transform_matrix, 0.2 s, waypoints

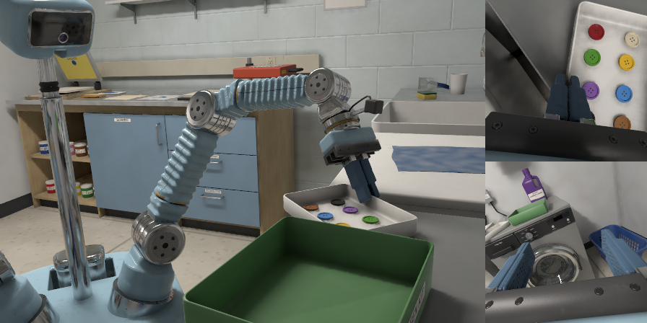R 321 -264 87, 86 51 -7, 50 -85 -17, 94. L 490 524 29, 60 0 -80, 1 -100 0, 6. Camera 1108 62 300, -91 33 -26, 35 93 -5
right matrix: 0.145 0.496 0.856 0.321 -0.107 -0.852 0.512 -0.264 0.984 -0.166 -0.070 0.087; gripper: 0.094
left matrix: 0.798 0.012 0.602 0.490 0.011 -1.000 0.004 0.524 0.602 0.004 -0.798 0.029; gripper: 0.006

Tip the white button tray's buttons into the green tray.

right matrix: 0.144 0.496 0.856 0.321 -0.108 -0.852 0.512 -0.264 0.984 -0.166 -0.069 0.087
left matrix: 0.797 0.012 0.603 0.490 0.011 -1.000 0.005 0.525 0.603 0.003 -0.797 0.029; gripper: 0.000
